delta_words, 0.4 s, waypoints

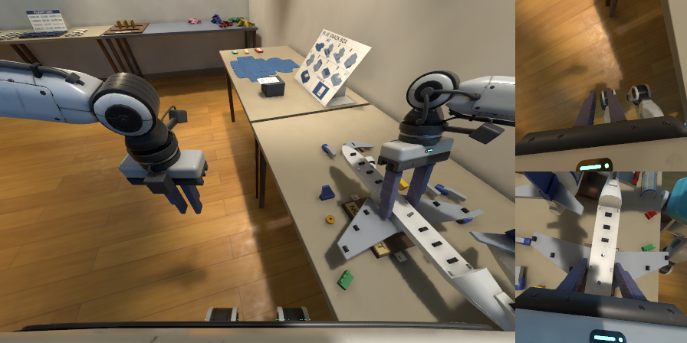R 342 371 209, 10 91 -41, -96 -1 -26, 66. L -161 368 207, 0 100 0, 100 0 -2, 25. Base. Head 0 49. Camera 477, 0 75 66, 100 0 0

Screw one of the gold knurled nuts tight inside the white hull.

R left 21 up 52 away 2 tipaway 0 close 25 L right 0 tipaway 0 B500500500 E500500
